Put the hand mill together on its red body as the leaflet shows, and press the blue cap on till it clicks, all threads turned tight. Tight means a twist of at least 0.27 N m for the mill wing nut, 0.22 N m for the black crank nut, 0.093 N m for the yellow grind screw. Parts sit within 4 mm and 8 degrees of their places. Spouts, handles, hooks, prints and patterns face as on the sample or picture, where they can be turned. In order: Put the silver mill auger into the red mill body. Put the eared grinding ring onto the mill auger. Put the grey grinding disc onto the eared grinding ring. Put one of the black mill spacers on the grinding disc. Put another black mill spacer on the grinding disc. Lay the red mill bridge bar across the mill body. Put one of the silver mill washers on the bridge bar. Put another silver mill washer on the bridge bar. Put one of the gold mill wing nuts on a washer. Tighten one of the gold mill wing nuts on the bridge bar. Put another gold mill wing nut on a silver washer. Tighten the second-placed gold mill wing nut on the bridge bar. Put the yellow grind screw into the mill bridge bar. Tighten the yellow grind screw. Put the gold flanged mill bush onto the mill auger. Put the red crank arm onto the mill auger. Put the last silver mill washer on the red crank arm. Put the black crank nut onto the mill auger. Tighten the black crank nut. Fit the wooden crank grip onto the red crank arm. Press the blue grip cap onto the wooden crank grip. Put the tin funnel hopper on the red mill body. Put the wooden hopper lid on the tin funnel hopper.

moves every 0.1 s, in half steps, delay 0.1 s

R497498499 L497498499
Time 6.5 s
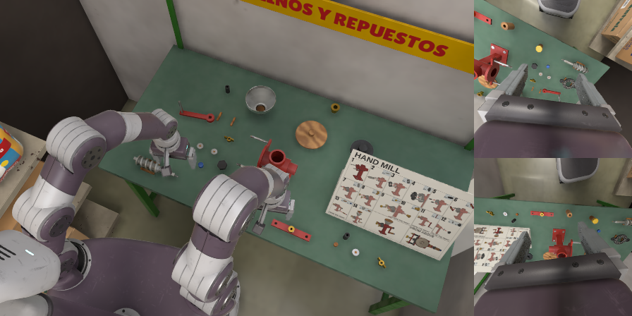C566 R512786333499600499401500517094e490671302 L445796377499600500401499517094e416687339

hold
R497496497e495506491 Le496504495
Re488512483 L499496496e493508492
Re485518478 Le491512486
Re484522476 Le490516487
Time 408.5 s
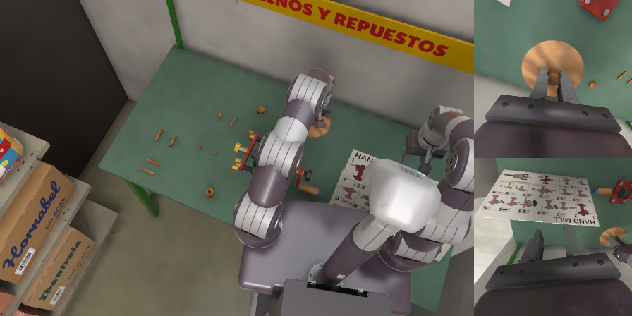C566 R615787370500600499401500517040e601681322 L554836432500600500401500517023e536729391

L468382466504496499500
L463386463506494498500
L456388461508494498500
L450392459510498497500
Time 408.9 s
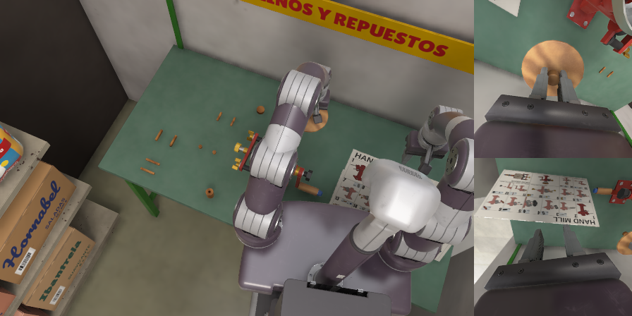C566 R615787370500600499401500517040e601681322 L548812425501600505401501514023e528708379

L444398455510502497500
L437410444508508500500
L432426435507514502500
L432454423504522505500
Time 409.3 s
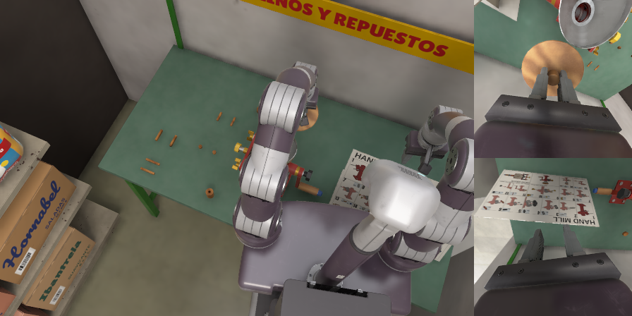C566 R615787370500600499401500517040e601681322 L536793415504599512401502517023e518692361

L438482415498526507500
L449516417488526508500
L462540426480524508500
L478548448479516507500
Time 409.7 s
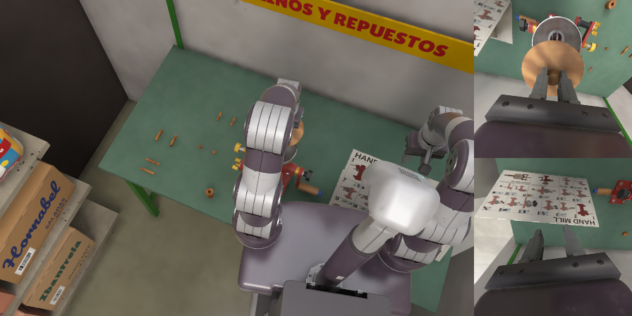C566 R615787370500600499401500517040e601681322 L524791399502600508406499534023e510685346

L489542472483510505500
L496526489489504504500
hold
hold
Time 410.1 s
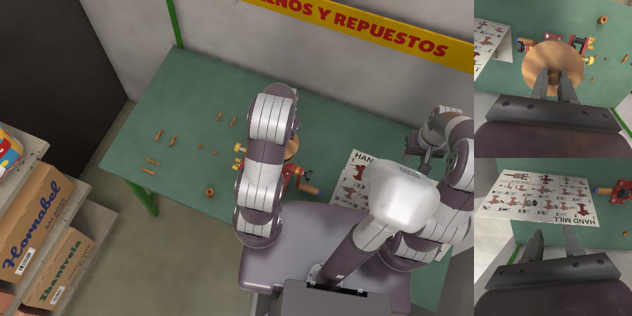C566 R615787370500600499401500517040e601681322 L522799394499600497408500540023e511688352

hold
hold
hold
hold
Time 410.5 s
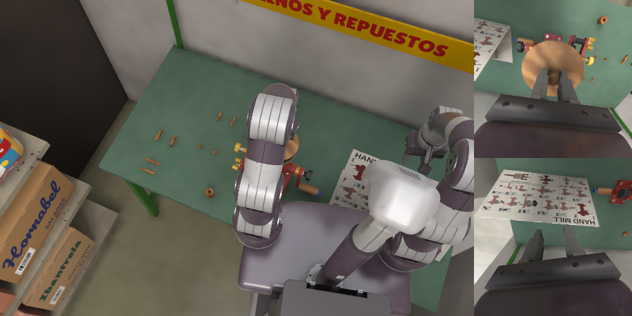C566 R615787370500600499401500517040e601681322 L522799393499600497408500540023e512688352

hold
hold
hold
hold
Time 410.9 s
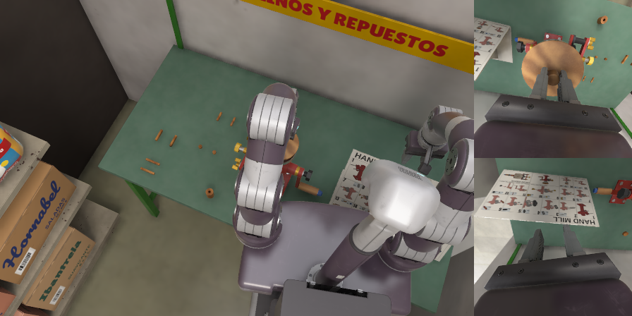C566 R615787370500600499401500517040e601681322 L522799393499600497408500540023e512688352

L499502498
L499506498
L499508498
L499508498
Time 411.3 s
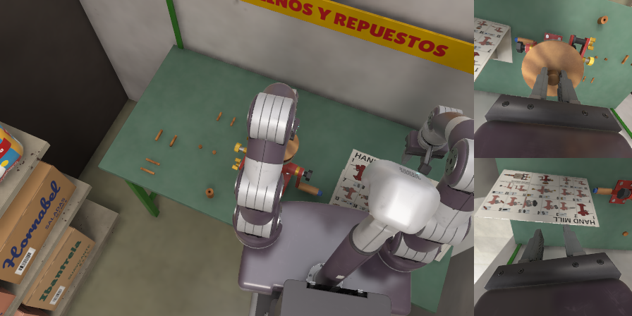C566 R615787370500600499401500517040e601681322 L522800393499600497408500540023e512688353

L499510498
L499510498
L499510498
L499510498
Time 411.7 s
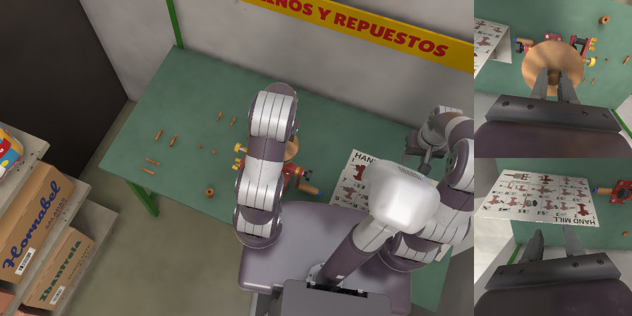C566 R615787370500600499401500517040e601681322 L522802393499600497408500540023e512689354

L499508498
L499508498
L499510498
L499510498e504502513
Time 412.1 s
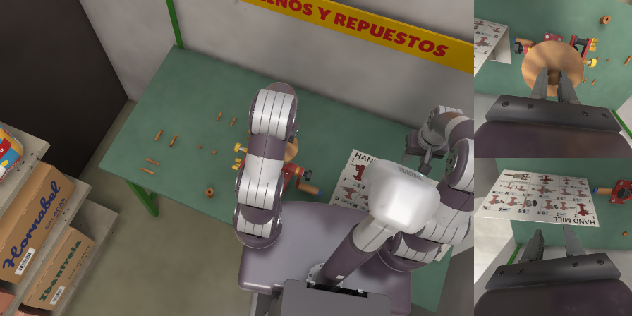C566 R615787370500600499401500517040e601681322 L522804393499600497408500540023e512690356

L499506498e504502511
L499504498e502502508
L499498498500500500500
hold
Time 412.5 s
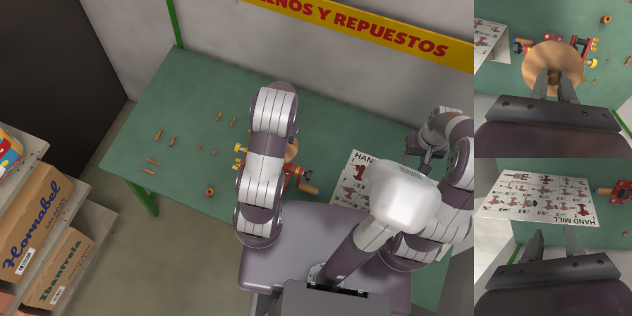C566 R615787370500600499401500517040e601681323 L522805393499600498408500540023e513690357

hold
hold
hold
R499498498
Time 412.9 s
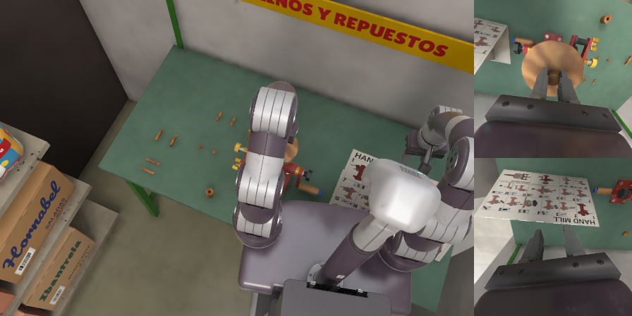C566 R615787370500600499401500517040e601681323 L522805393499600498408500540023e513690357

hold
hold
hold
hold
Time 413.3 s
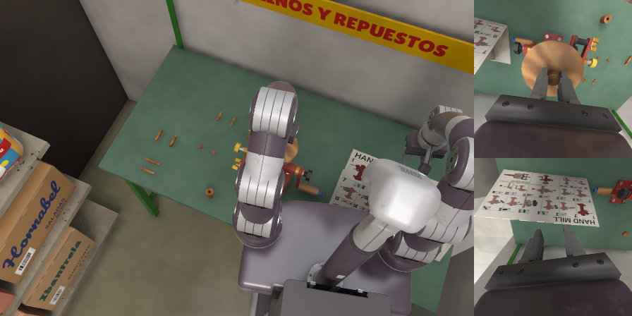C566 R615787370500600499401500517040e601681323 L522805393499600498408500540023e513690357

hold
L499500498498500501521
hold
hold
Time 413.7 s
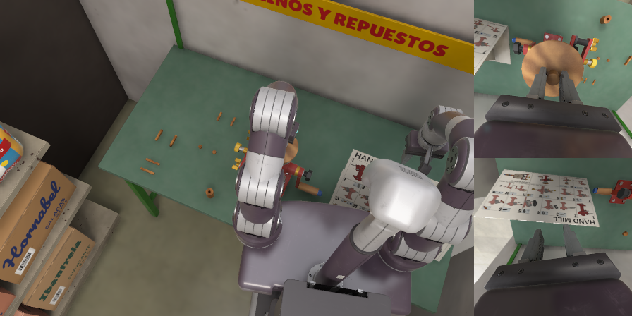C566 R615787370500600499401500517040e601681323 L522805393499600497408500540042e513690357

L499498498
L499486498
L499464496
L493446485
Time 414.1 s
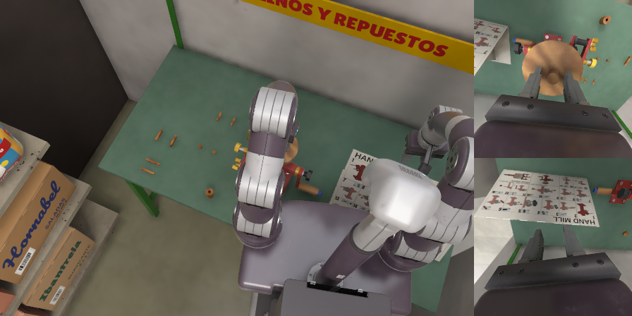C566 R615787370500600499401500517040e601681323 L522803393499600497408500540044e513690357

L487440471
L482442455
L477446446
R499498498 L478454448e482478428
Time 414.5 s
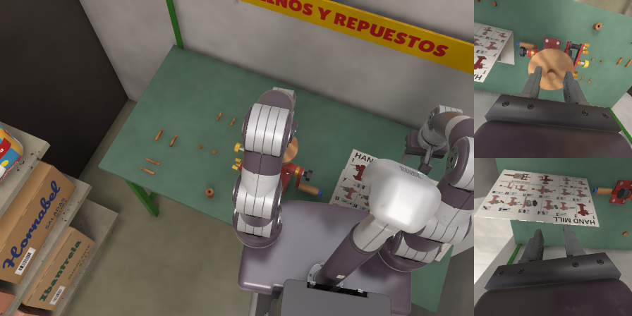C566 R615787370500600499401500517040e601681323 L519791387499600498408500540044e509684344

L484464461e487484445
L490478476e492492467
Le497498484
hold
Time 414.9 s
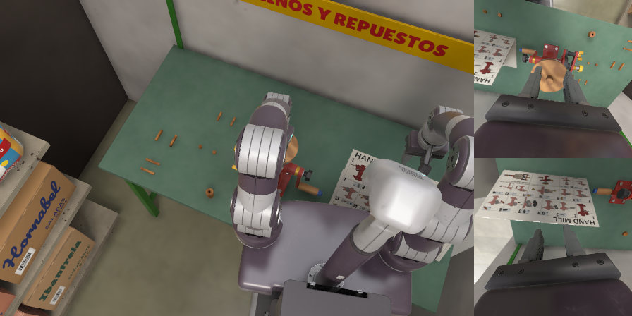C566 R615787370500600499401500517040e602680323 L516785380499600497408500540044e506681332

hold
hold
hold
hold
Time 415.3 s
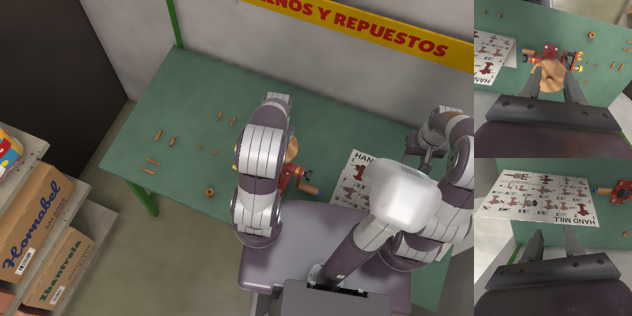C566 R615787370500600499401500517040e602680323 L516785380499600497408500540044e506681332

hold
hold
hold
hold
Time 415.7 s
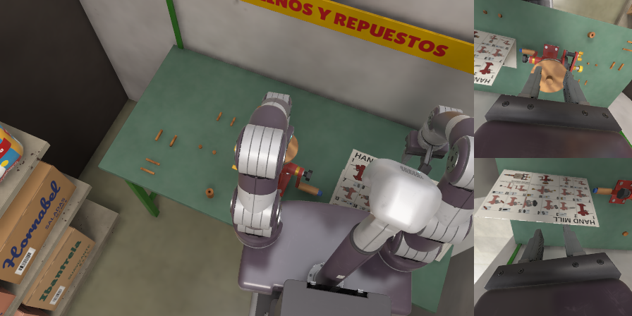C566 R615787370500600499401500517040e602680323 L516785380499600497408500540044e506681332

hold
hold
hold
hold
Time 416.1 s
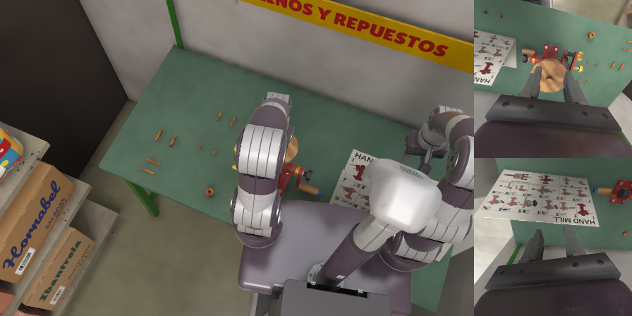C566 R615787370500600499401500517040e602680323 L516785380499600497408500540044e506681332

hold
hold
hold
hold
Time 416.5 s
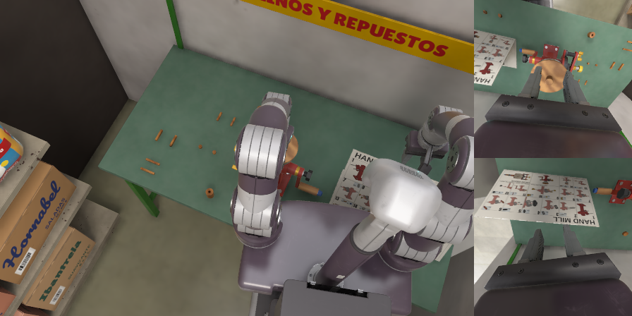C566 R615787370500600499401500517040e602680323 L516785380499600497408500540044e506681332

hold
hold
hold
hold
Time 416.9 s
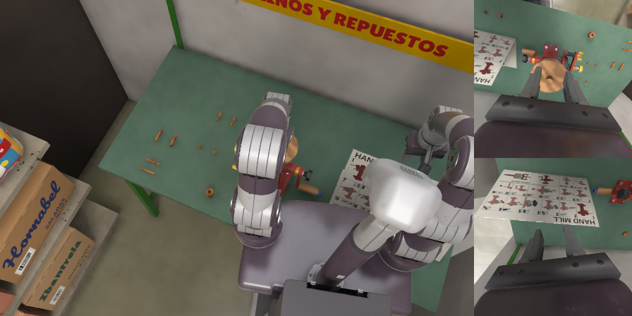C566 R615787370500600499401500517040e602680323 L516785380499600497408500540044e506681332

hold
hold
hold
hold
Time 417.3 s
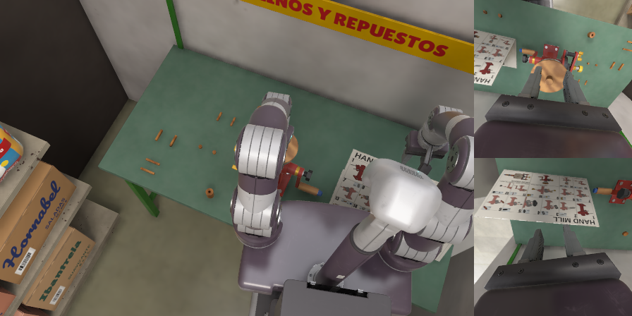C566 R615787370500600499401500517040e602680323 L516785380499600497408500540044e506681332

hold
hold
hold
hold
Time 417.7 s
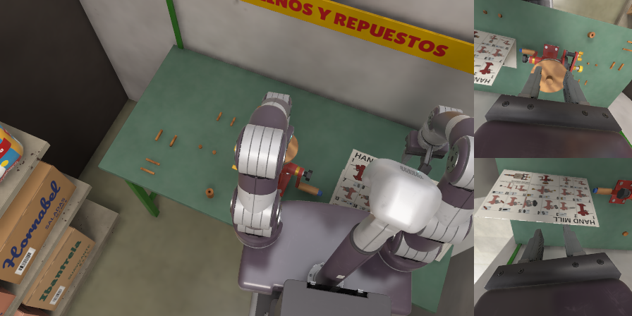C566 R615787370500600499401500517040e602680323 L516785380499600497408500540044e506681332

done
